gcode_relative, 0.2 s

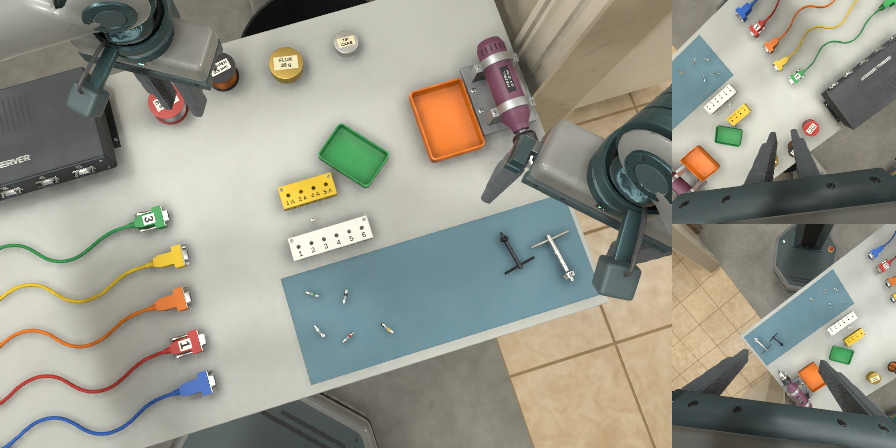R 622 -95 274, 0 0 -100, 0 100 0, 128. L 572 336 205, 0 1 -100, -25 97 1, 26. Camera 412 44 900, 16 9 -98, 47 -88 0

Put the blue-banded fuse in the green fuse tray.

T2 G91 G1 X-6.1 Y-37.5 Z-19.3 A-0.2 B-0.3 C5.0 S26.0
